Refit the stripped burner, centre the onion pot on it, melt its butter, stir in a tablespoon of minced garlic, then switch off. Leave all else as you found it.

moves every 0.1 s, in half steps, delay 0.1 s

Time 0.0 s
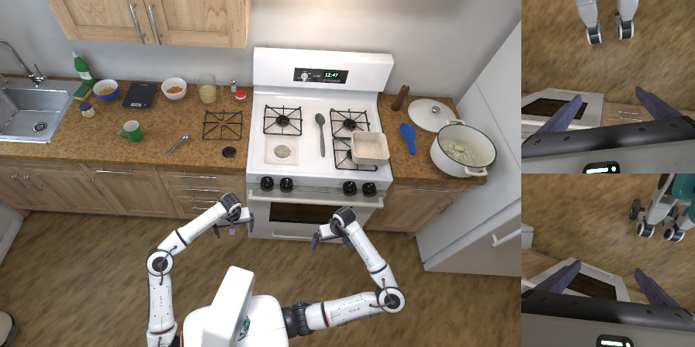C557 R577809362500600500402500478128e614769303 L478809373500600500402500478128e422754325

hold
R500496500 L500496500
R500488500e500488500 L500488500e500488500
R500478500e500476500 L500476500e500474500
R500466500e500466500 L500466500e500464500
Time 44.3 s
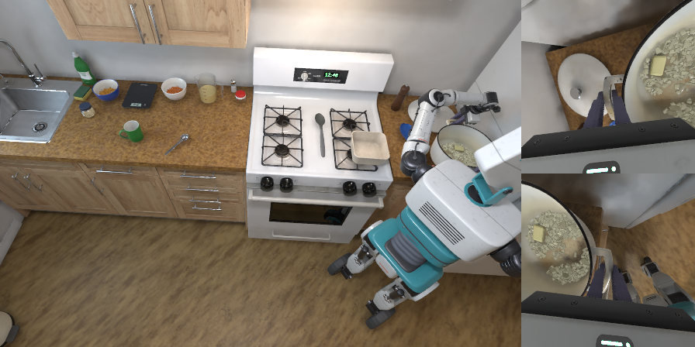C557 R760801448500600508496508400016e786735372 L764801536501593536496537407019e689730499

hold
R502486499 L501490504
R502468499 L501472504
R502440499 L501444504
R499414498 L500412503
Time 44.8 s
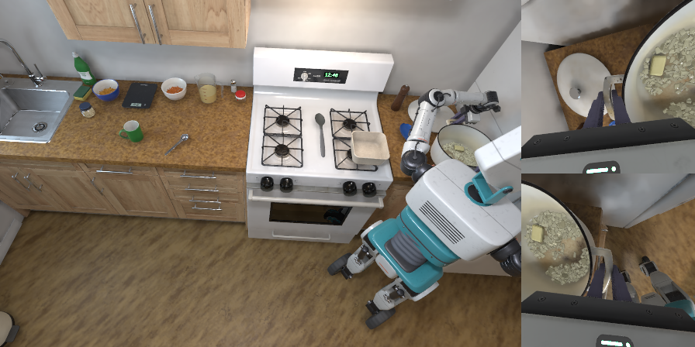C557 R761800448499600506496506400016e786734372 L764800536500594535496535406019e689730499

R495388496 L498394501
R495390496 L494400502
R498408501506496498500 L486412508508496497500e492462489
R502426503506490498500 L475424510508490497500e484464492
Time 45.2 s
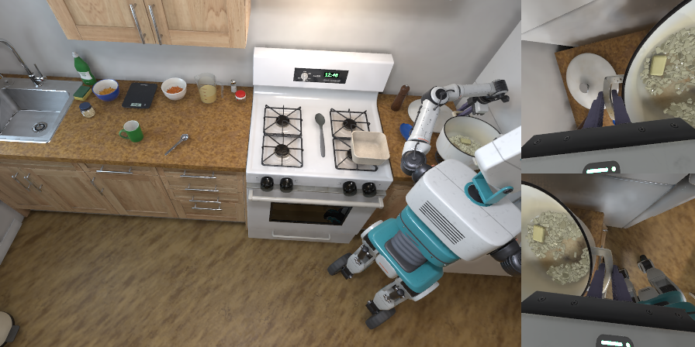C557 R761783448499600506497506400016e783727372 L763784536500594535497535406019e690725497

R511438505506484498500 L461438508506484498500
R518450504507478500500 L452450505506478498500
R519458506507476500500 L446458504506476498500
R519462509507476500500 L446460504506476498500
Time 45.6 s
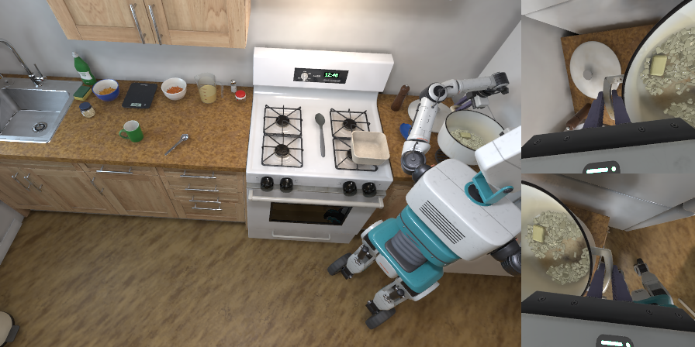C557 R764775450498600505510505401016e780723374 L755776538495594535510535407019e685720496

R518462512507476500500 L442462502506476498500
R516464513507476500500 L441464500506476498500
R515466514507476500500 L442466497504476499500
R516466516507476500500 L443466496504476499500
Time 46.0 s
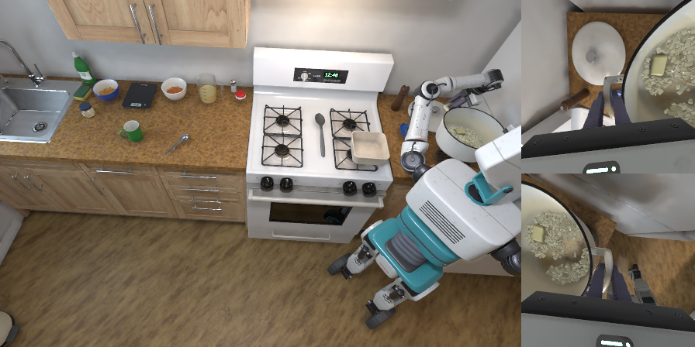C557 R768772453498600505526506404016e778724376 L744774538490593534525536410019e678719498

R517464517507476500500 L444466493504476499500
R514464517507476500500 L448466493504478499500
R507470510 L467472494504486499500
L486476498
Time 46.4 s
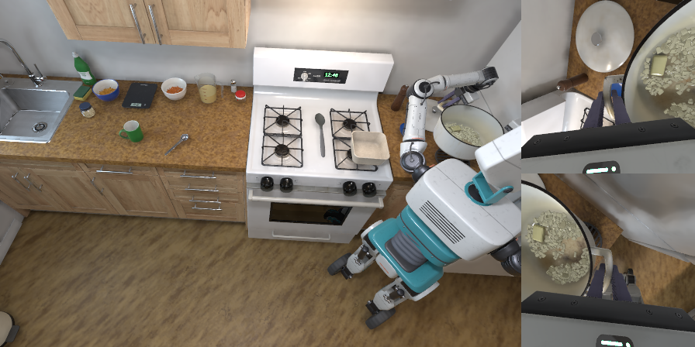C557 R771770458497600505544506411016e773724381 L732771537483593532541536416019e671718499

R501476494507498503500
hold
hold
hold
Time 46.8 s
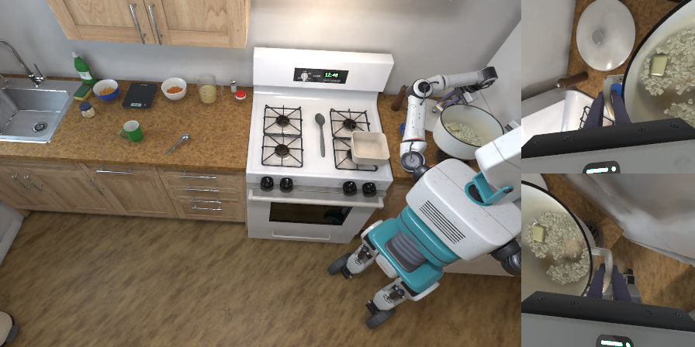C557 R772770458496600505545506411016e773724382 L732771537483593532542536417019e670718499

B495500495
R501476494 B488500486
B480500477
L495474493 B472501468
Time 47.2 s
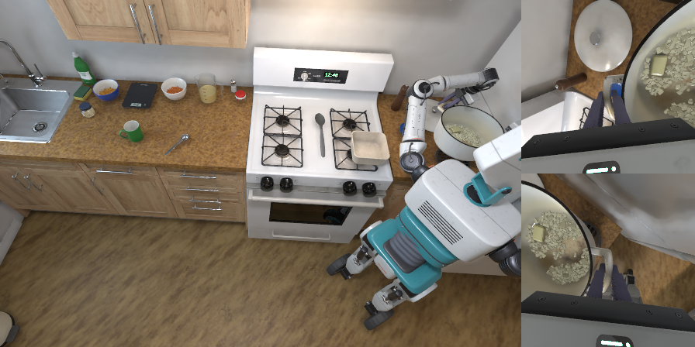C557 R771770454496600505543506410016e771724379 L733771534484593532540536415019e670718498

L497476495 B464502459
R499474491 L497476495 B457502451
L497476495 B451502444
B446503437
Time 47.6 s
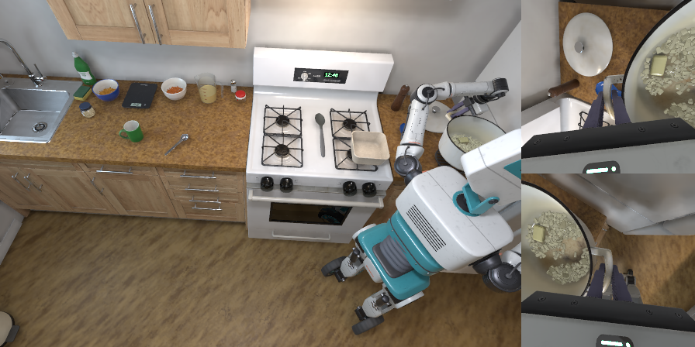C557 R768770437497600505532506405016e758724361 L739771520487593534530536412019e672718491

R497474492 L497466495 B441504432
L496468498 B437504428
R495474493 B435504425
R495474493504500499500 B433505422
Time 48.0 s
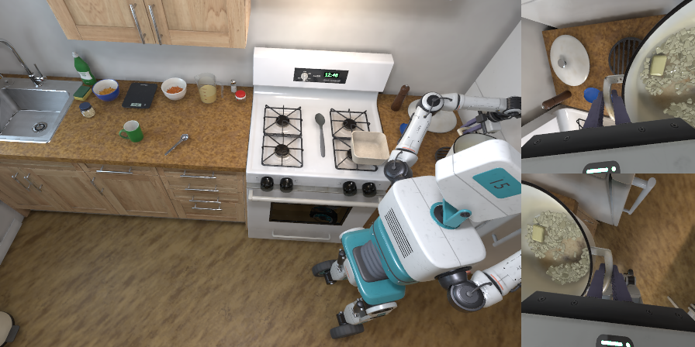C557 R754770401498600507509507401016e731724333 L746770489496593536508536407019e674718479

R497476495 B432506421
L496478501 B433505421
B434505423
B436505426
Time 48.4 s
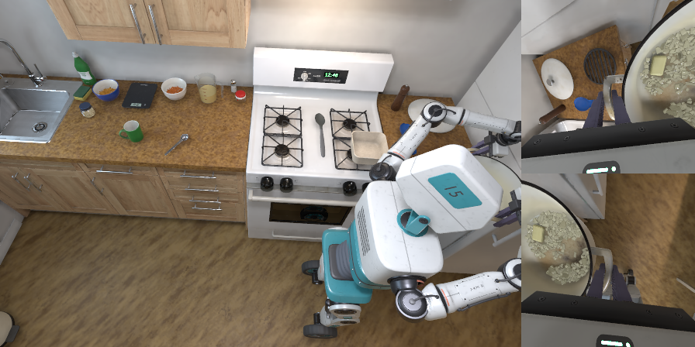C557 R731770370500600507484507401016e692724309 L745770457505593536485536408019e673718464

B439504430
B443503434
B448503440
L497478502 B454503446
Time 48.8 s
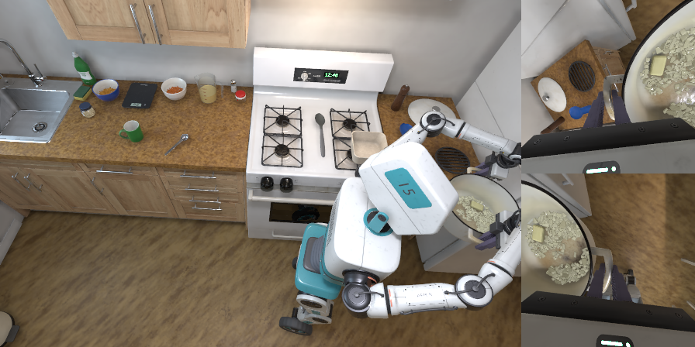C557 R705770348502600507464507407016e653724297 L737770430512593534466536413019e669718452

B461502454
R498476501 B468501462
L500478503 B475500471
R497478500 L500478503 B483500480
